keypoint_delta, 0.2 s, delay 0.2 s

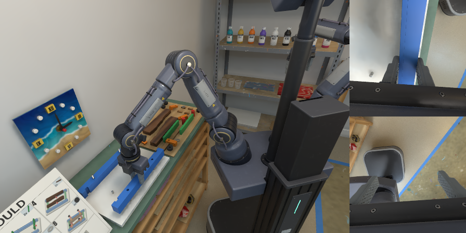R 629 455 1048, 0 100 0, 98 0 20, 110. L -196 650 534, 0 100 0, 89 0 -46, 30. Base. Camera 1591, -4 56 83, 100 7 0

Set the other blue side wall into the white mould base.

R500500500 L500511500475499513527499486 B500500500
